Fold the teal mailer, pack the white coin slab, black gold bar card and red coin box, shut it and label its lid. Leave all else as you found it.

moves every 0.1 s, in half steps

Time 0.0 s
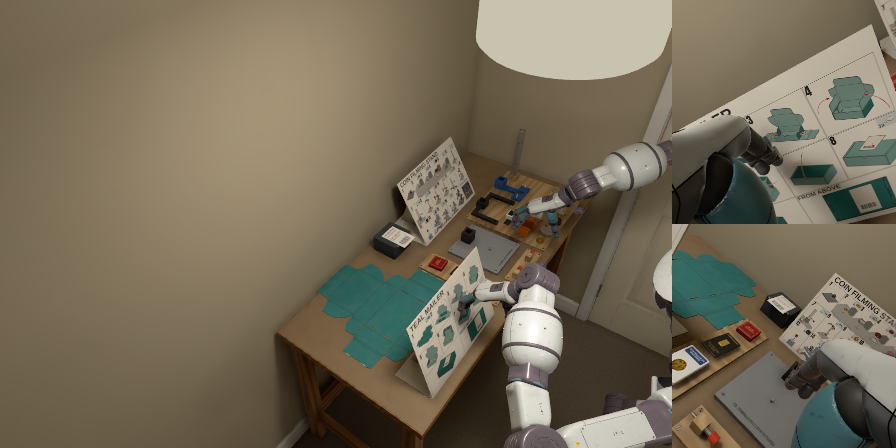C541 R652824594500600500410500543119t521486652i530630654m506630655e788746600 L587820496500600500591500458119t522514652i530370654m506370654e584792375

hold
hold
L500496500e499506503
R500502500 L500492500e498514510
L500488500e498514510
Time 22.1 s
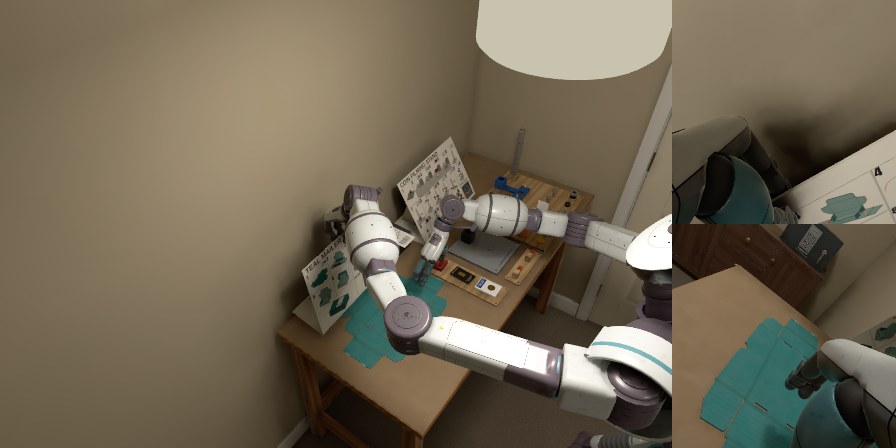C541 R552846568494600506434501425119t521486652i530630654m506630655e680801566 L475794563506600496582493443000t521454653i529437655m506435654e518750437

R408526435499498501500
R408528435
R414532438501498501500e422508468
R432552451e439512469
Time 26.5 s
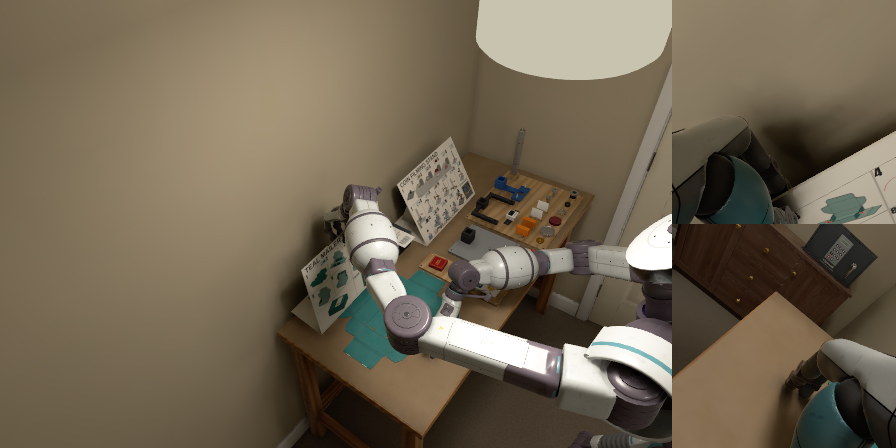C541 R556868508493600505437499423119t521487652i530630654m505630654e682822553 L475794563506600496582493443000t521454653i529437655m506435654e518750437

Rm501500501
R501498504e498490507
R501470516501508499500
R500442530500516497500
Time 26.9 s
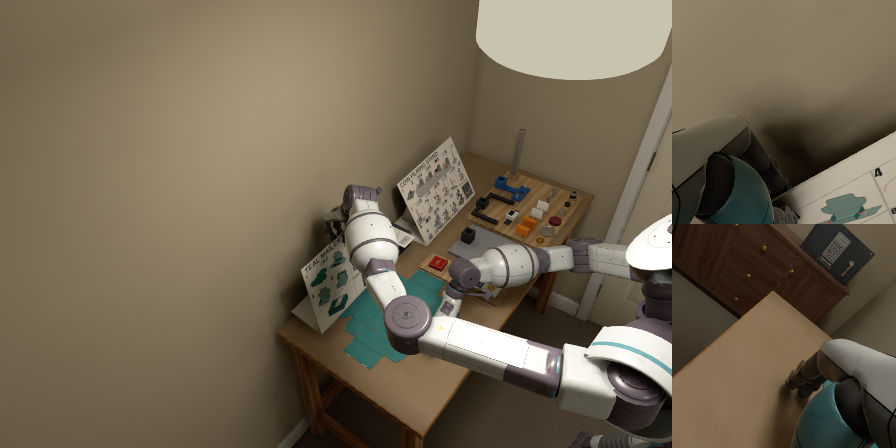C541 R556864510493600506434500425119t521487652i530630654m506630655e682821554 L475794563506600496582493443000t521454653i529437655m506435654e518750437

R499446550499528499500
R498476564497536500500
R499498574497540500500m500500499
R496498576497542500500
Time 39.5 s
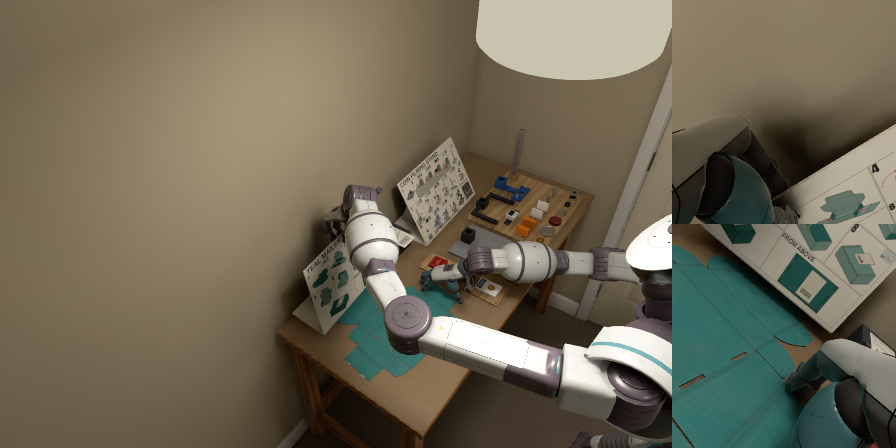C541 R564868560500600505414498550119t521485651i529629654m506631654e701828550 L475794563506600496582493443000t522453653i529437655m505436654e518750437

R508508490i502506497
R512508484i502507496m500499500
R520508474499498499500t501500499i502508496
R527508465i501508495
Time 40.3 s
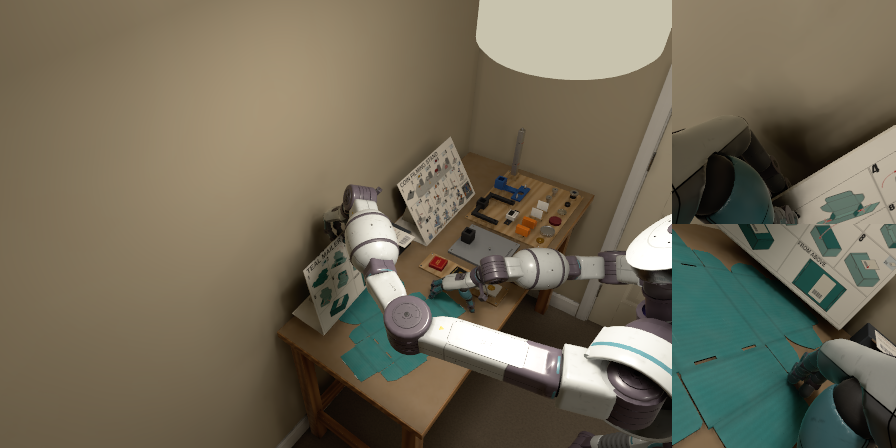C541 R573868547500600505412497548119t520484650i531636650m506632654e709830547 L475794563506600496582493443000t522453653i529437655m505436654e518750437

R538508449t500518502i499476508m500490501e531502493
R539506451499498499500t502517502i499482506
R539510451t504492498i500505499m500504500
R538514452499498499500t505486499i500511497
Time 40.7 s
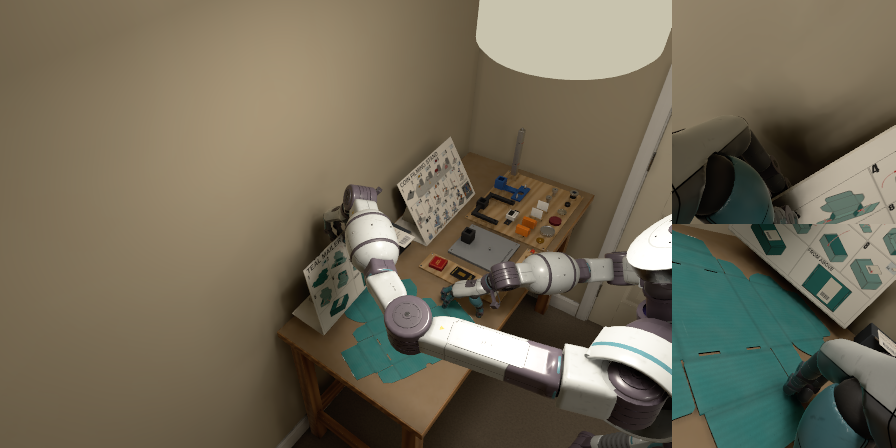C541 R579867539500600505412498547104t518499652i529622656m506624655e715831546 L475794563506600496582493443000t522453653i529437655m505436654e518750437

R530514459499498499500t506482498i501513496
R524510467t504492499i501506498m501501500
R515508478
Rt502499500m501497501
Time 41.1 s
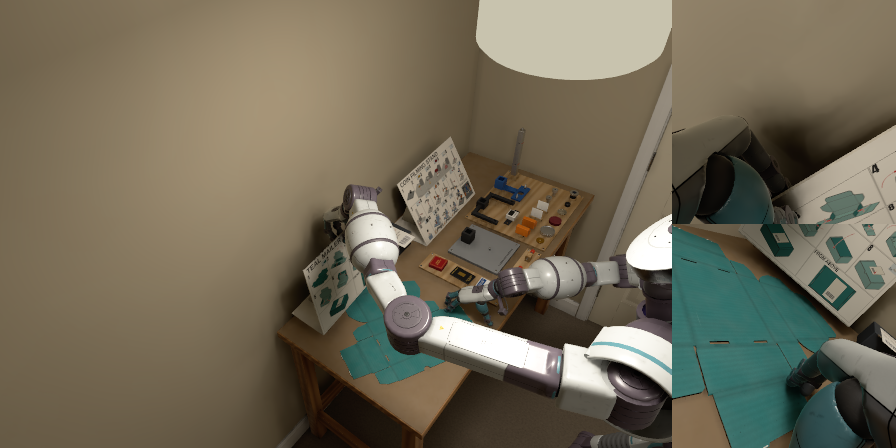C541 R584868533500600505412497547119t523480650i530635652m505635653e719832544 L475794563506600496582493443000t522453653i529437655m505436654e518750437

Rt501502501i500499500m501496501 Lt506467485
Rt500503501i500498501m501495501
Rt500504501i500498501m501494501
R492490494t499506502i500497501
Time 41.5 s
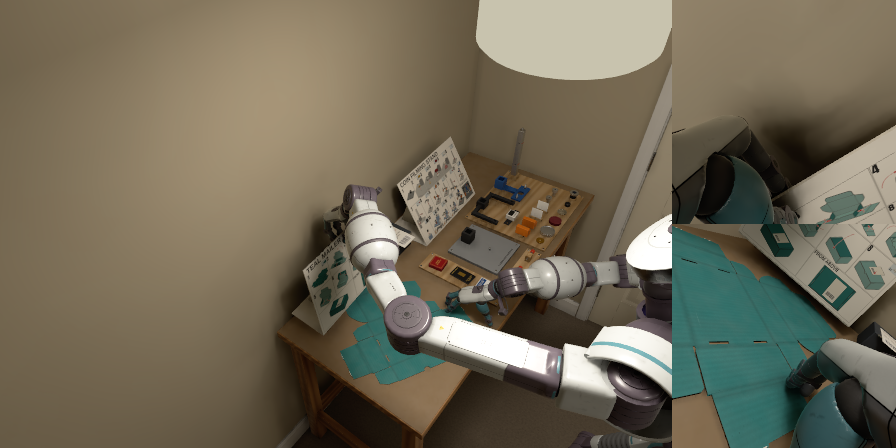C541 R584868533500600505412497547119t523481650i530633652m505634653e719832544 L475794563506600496582493443000t521453653i529437655m505436654e518750437

R471462491497504497500t498506502m501494501 L499498501
R440448487496510498500t498505502i500497501m501496501 L497496503
R412460483494516500500t499502500m500500501e389520490 L494496503500502500500
R395484476494518500500i500500501m500502500e375524478 L494500503
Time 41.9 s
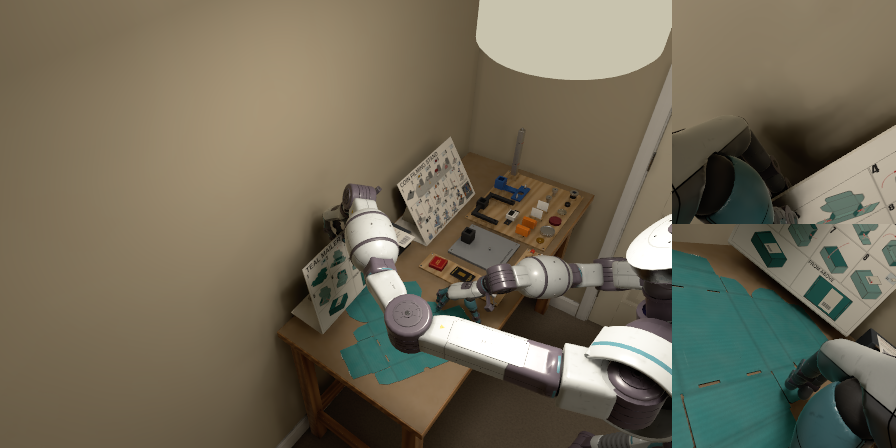C541 R574861531501600503415499552119t521486652i530629654m506629655e705834543 L474793563506600496581493442000t521453653i529437655m505436654e518750438

R389492476494518500500
R388490477496518501500 L498496504
R391490478496520501500 L497496503500502500500
R389492476496520501500
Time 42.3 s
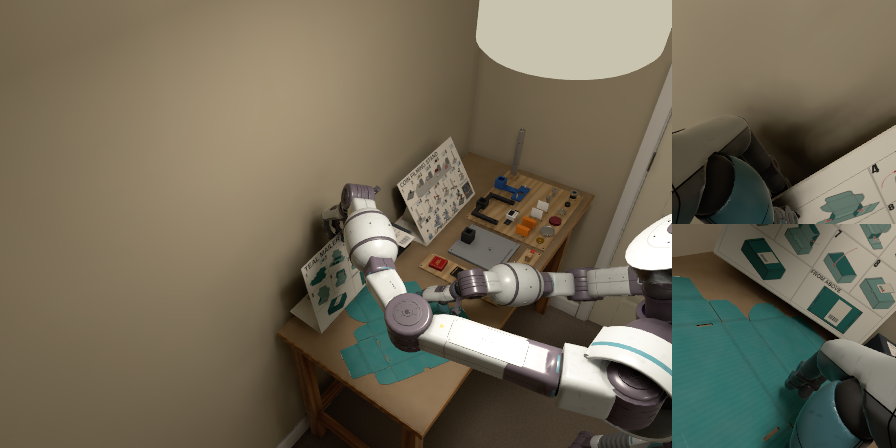C541 R551859526501600498422502563119t522487651i530629654m506630654e679838536 L474793564506600496581493441000t521453653i529437655m505436654e519750439

R389492476496518501500e383494460
R388492477499518501500e386486460
R391492478497520503500e389482458 L500498500
R389494476497520503500
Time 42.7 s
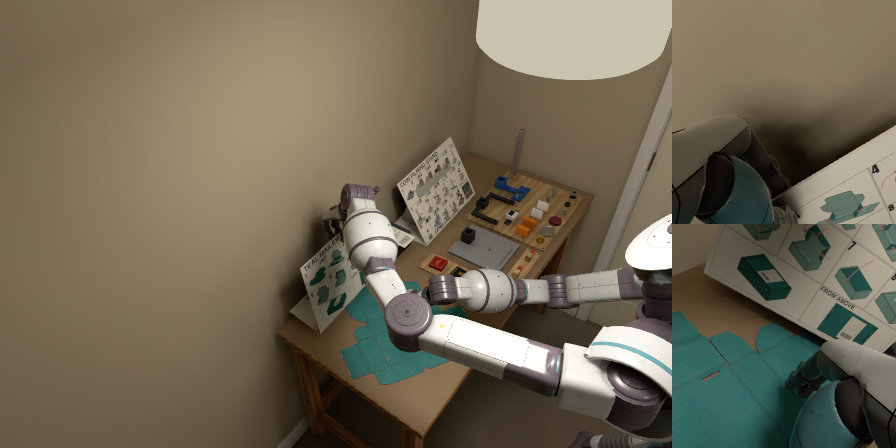C541 R526858521500600494433505574119t522487651i530629654m506630654e656836528 L473793564506600496581493441000t521453653i529437655m505436654e519750439

R391492478497520503500
R391492478497518503500
R389492476496518501500e398454452
R389504479497516503500e403434477
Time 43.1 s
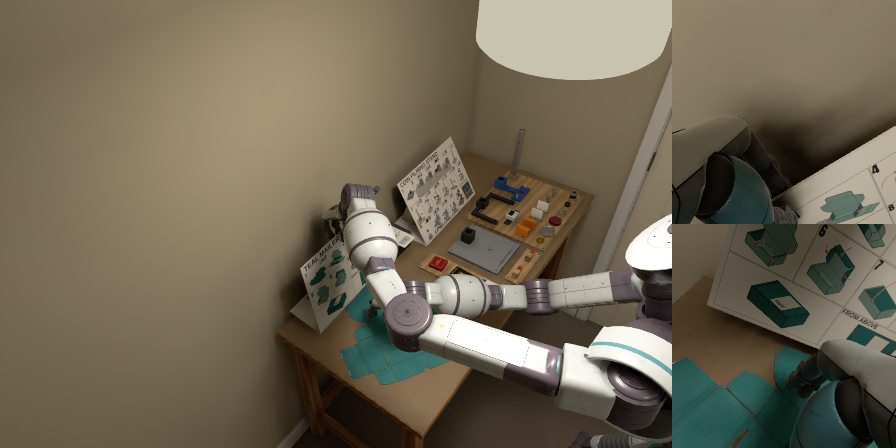C541 R504856516500600491442508581119t522487651i530629654m506630654e634829518 L473793564506600496581493441000t521453653i529437655m505436654e519750439

R392518482500512503500e409414498
R418526490500506503500e435428505
R458514498e467462505
hold
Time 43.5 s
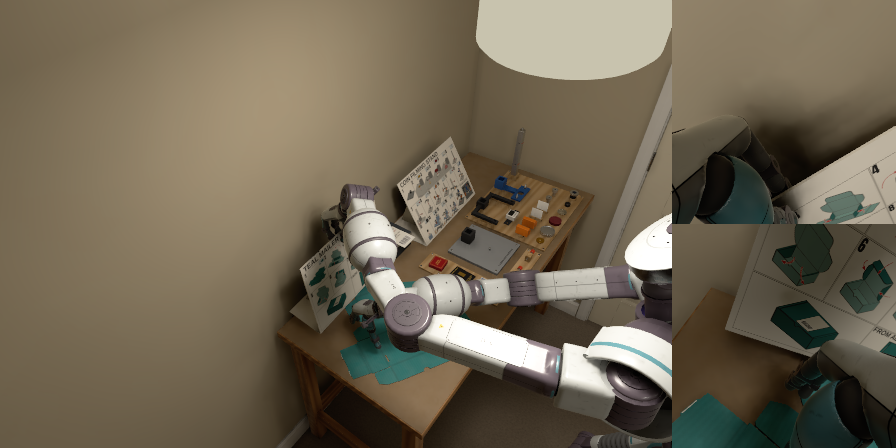C541 R490860514499600490446508584119t522487651i530629654m506630654e620815517 L473794564506600496581493441000t521453653i529437655m505436654e519750439

R503500503
hold
hold
hold
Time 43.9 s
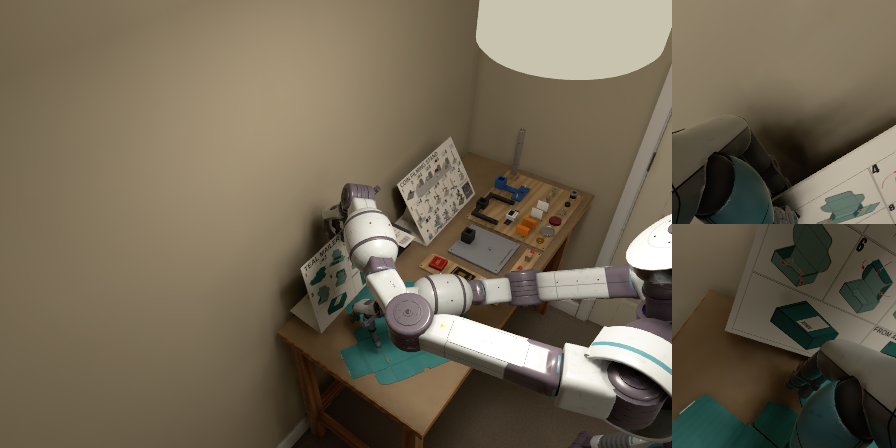C541 R491859515498600490446507584119t522487651i530629654m506630654e620816517 L474793564506600496581493441000t521453653i529437655m505436654e519750439

R500502500 L499502499
R500502500 L500502497
R500502500
hold
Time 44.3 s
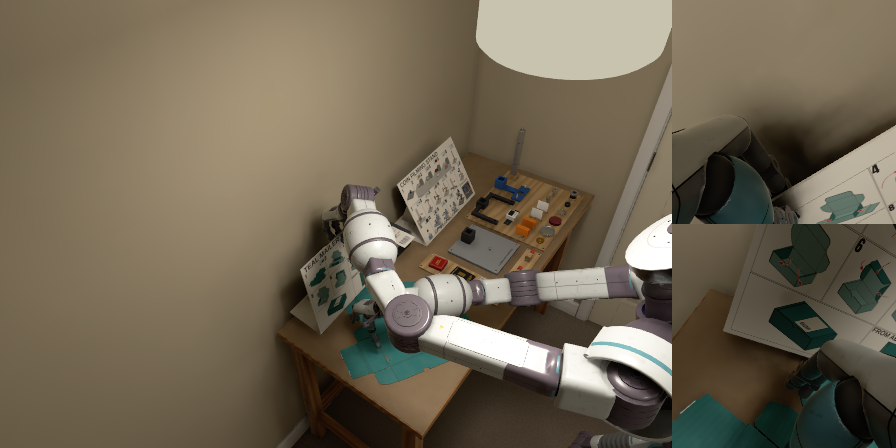C541 R491860515498600490446507584119t522487651i530629654m506630654e620816517 L473794563506600496581493441000t521453653i529437655m505436654e519750439

hold
hold
R494518503500514500500e487490495
R488534505500526500500e478478490 Lt505467484m502509495
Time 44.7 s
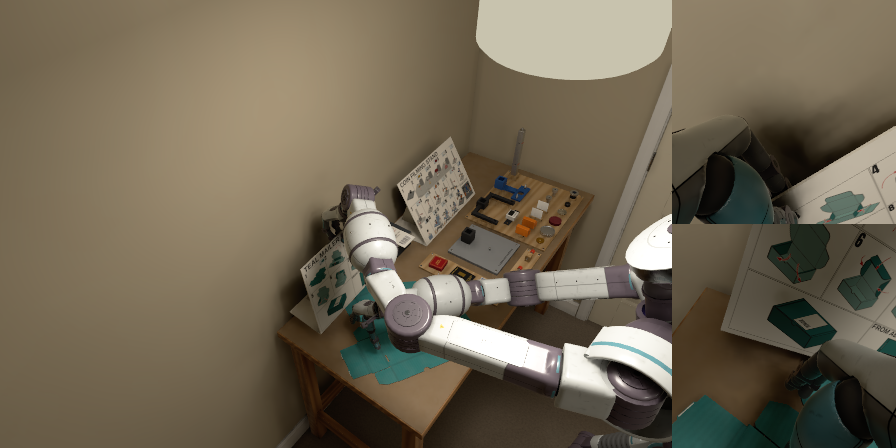C541 R490862515498600490450507587119t522487651i530629654m506630654e620815517 L474794564506600496581493441000t521453653i529437655m505436654e519750439

R488542505500524500500e476474495
R493532501500512500500e486478502
R500522500500504500500e494488505
Re498498504
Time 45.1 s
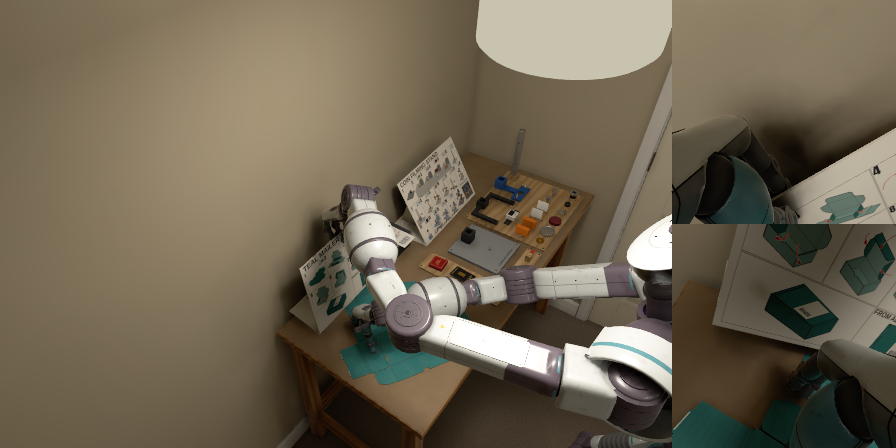C541 R488866515496600492458505591119t522487651i530629654m506631654e616810517 L474793563506600496581493441000t521453652i529437655m507435654e519750439

Rm500500501 Lt505467485m499509496
hold
hold
R505512487m499499502e500496506
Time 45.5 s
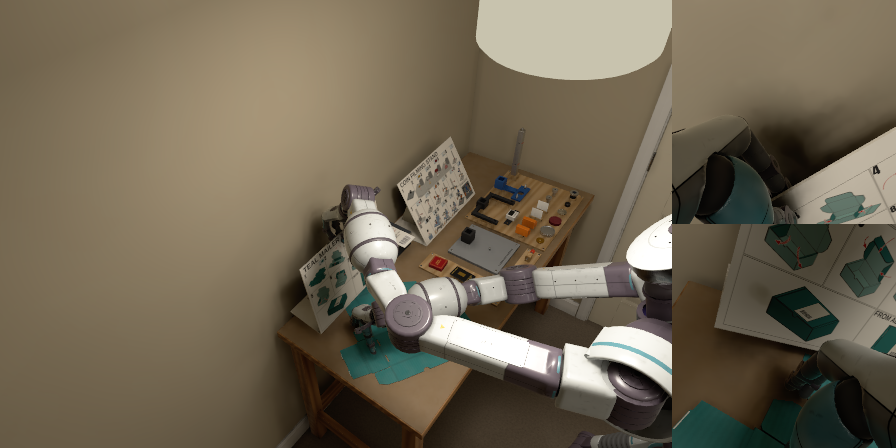C541 R488866515496600493458504591119t522487651i530629654m506631654e616810517 L474794563506600496581493441000t521453652i529437655m505435654e519750439

R510512472e501490513 L499498501
R514510465494496497500e503486521
R518510460493490498500m500492502e507484529 Lm502510495
R525508453493484498500m500489503e511478539
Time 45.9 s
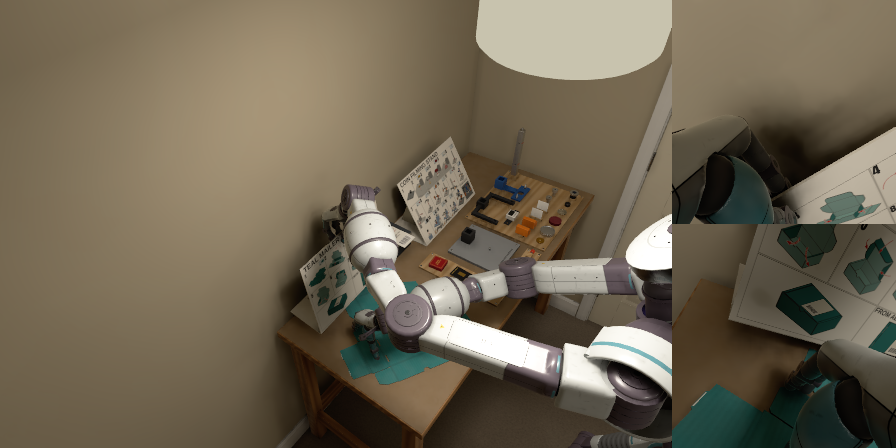C541 R491867509496600494455503589119t522487651i530629654m505639653e616807521 L474794564506600496581493441000t521453652i529437655m506435654e519750439

R531508445492478497500m500487503e518484538
R535508441493476495500m500486503e521500529
R537510442493476495500m501486502e526512523
R540510442492476497500m501486502e529516520
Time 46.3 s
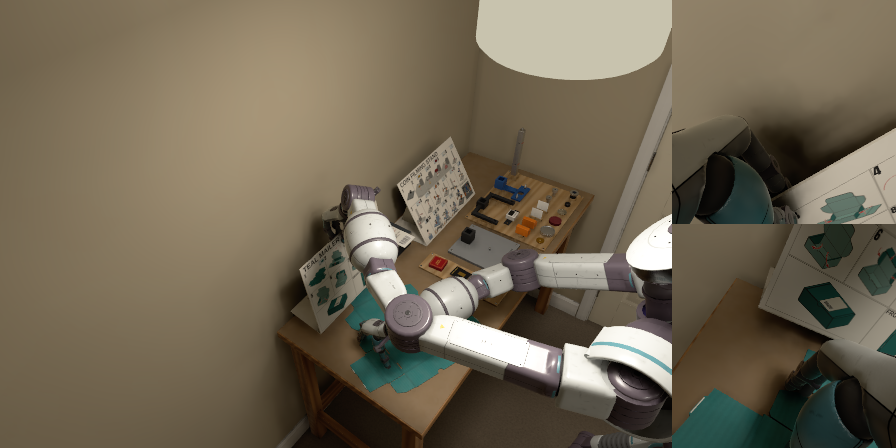C541 R498867498497600494441503581119t522486651i530629654m505634654e620806528 L474794563506600496581493441000t521453652i529437655m507435654e519750439

R542510445492476497500m501486502
R544510447492476497500m501487502
R546510450493476495500
R545510454493478495500
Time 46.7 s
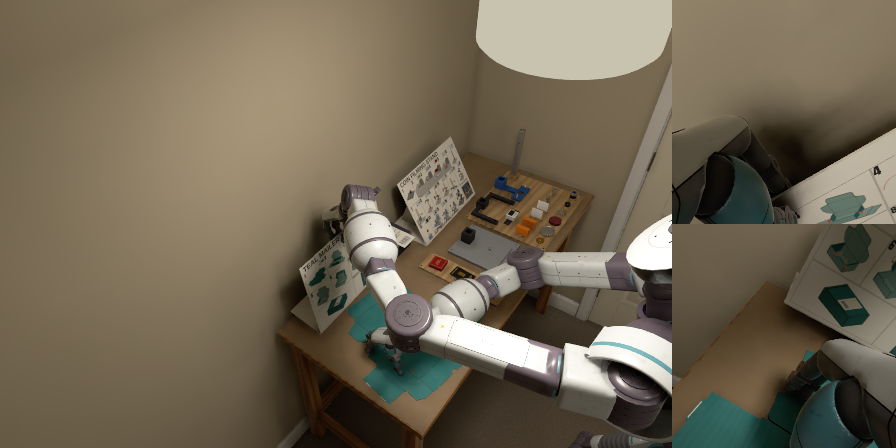C541 R506866489498600493429503570119t522487651i530629654m506628654e626808532 L474794564506600496581493441000t521453652i529437655m507435654e519750439

R542510460493480495500e522508518
R536510468493484495500
R527510476495488494500
R516510485m500493502
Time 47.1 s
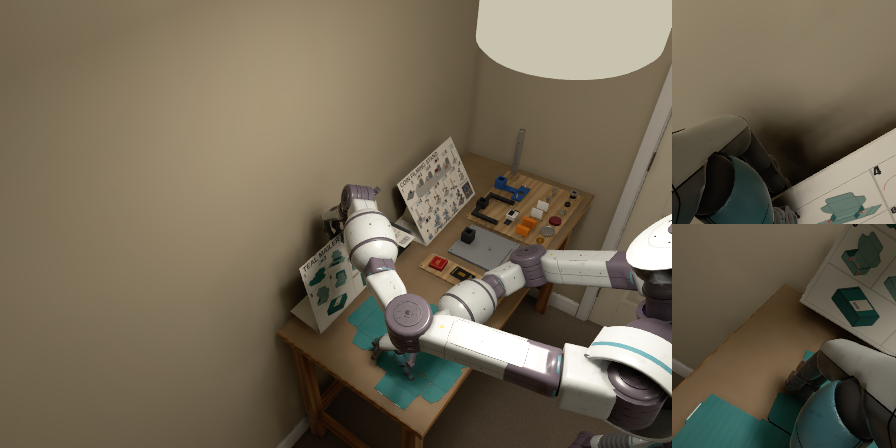C541 R511866484499600493423503564119t522487651i530629654m506628655e629809535 L474794563506600496581493441000t521453652i529437655m507435654e519750439

hold
Rm500494502
hold
R504512496493498495500m500494501
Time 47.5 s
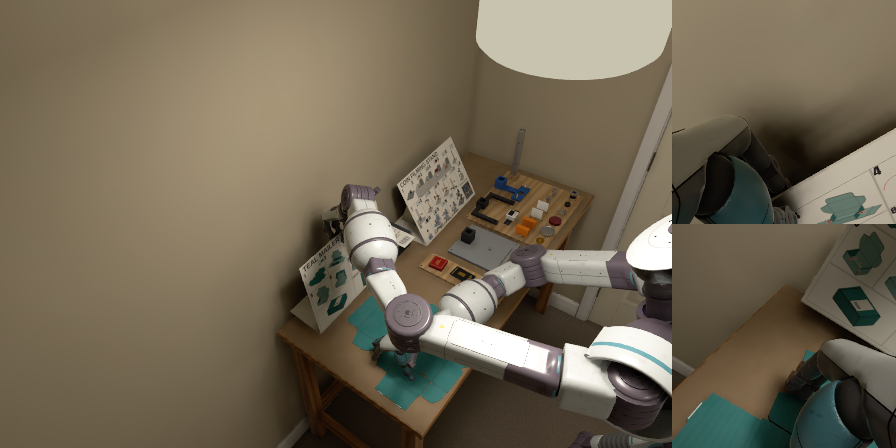C541 R512866483499600493423504563119t522487651i530629654m506629655e629809535 L474794563506600496581493441000t521453652i529437655m507435654e519750439

hold
hold
R500498497m500494501 L497510503
R500480500 L496522501
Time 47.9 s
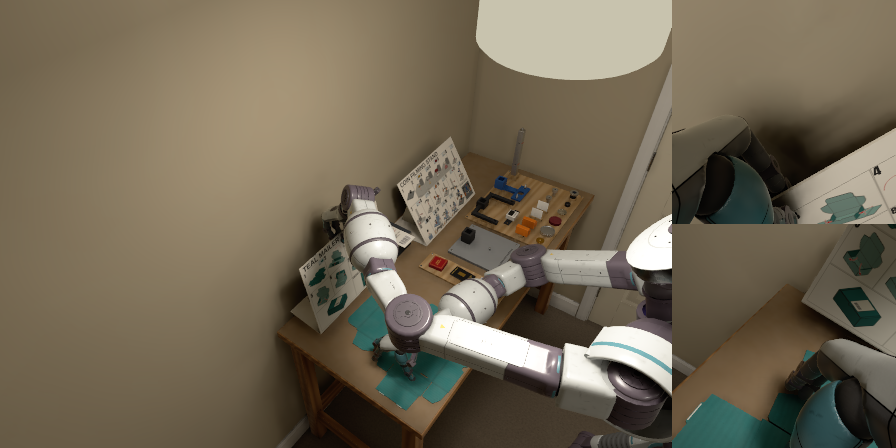C541 R512866483499600492422504563119t522487651i530629654m506628655e630809535 L473794564506600496581493441000t521453652i529437655m507435654e519750439

R504446502496496496500 L496534501
R514420506499488499500m500502500e501462531 L499532501
R526436511500478500500m500506499e519462545 L503530500
R537472520503468500500 L503528500
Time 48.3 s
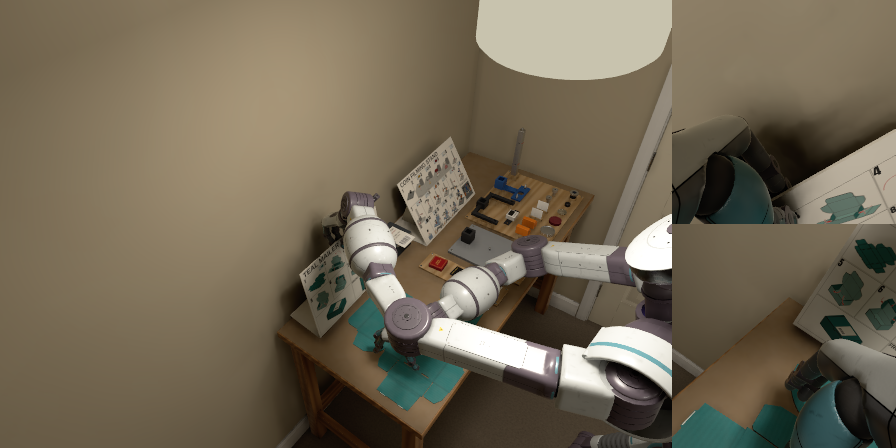C541 R515854485501600492416505555119t522487651i530629654m506628655e631804541 L473801564506600496581493441000t521453652i529437655m507435654e519754439

R541498525503462500500m500504499 L499520501
R540500526504460502500 L494514505
R540502526503460503500 L488508511
R541502525503462503500e554478548 L484508515t507467485m500509495
